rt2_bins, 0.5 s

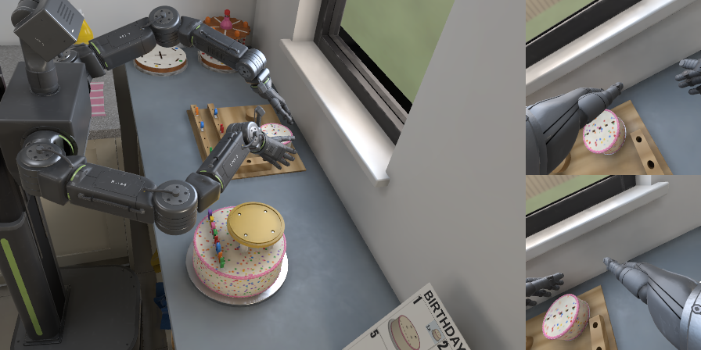R 656 13 1062, 18 80 -57, 86 -41 -31, 17, tips 57 74 73, 26 101 97, 5 107 102, -17 103 98, -37 85 85. L 666 123 1067, -9 -27 -96, -96 -23 15, 18, tips 57 -74 73, 26 -101 98, 4 -107 103, -16 -100 99, -37 -85 85. Base. Camera 347 -1029 1909, 20 72 -67, 98 -16 12

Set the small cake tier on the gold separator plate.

0 136 181 122 170 169 96 205 128 128 128 128 127 129 128 127 129 129 121 132 128 127 128 131 158 124 76 151 166 207 127 127 127 127 131 131 128 130 129 128 129 129 128 129 128 128 128 128
